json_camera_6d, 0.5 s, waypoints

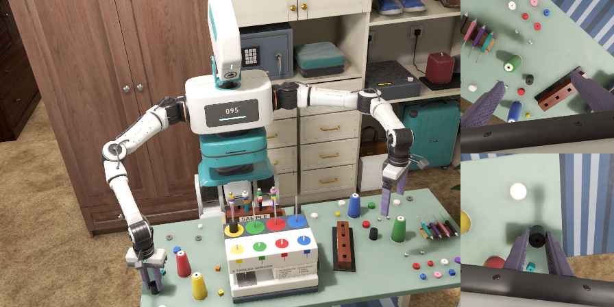R -272 474 1605, 9 84 54, -98 -1 18, 30. L 568 168 1569, 8 84 54, -63 46 -63, 128. Base. Camera 1270, -9 -84 -54
{"right": {"position": [-0.272, 0.474, 1.605], "rotation": [-0.154, 0.546, -0.824, -0.984, -0.008, 0.178], "gripper": 0.030}, "left": {"position": [0.568, 0.168, 1.569], "rotation": [0.774, 0.283, -0.567, -0.628, 0.462, -0.626], "gripper": 0.128}, "base": [0.000, 0.000, 0.000]}

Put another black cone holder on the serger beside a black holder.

{"right": {"position": [-0.273, 0.381, 1.547], "rotation": [-0.153, 0.543, -0.825, -0.984, -0.006, 0.179], "gripper": 0.023}, "left": {"position": [0.568, 0.167, 1.569], "rotation": [0.774, 0.283, -0.567, -0.628, 0.462, -0.627], "gripper": 0.128}, "base": [0.000, 0.000, 0.000]}
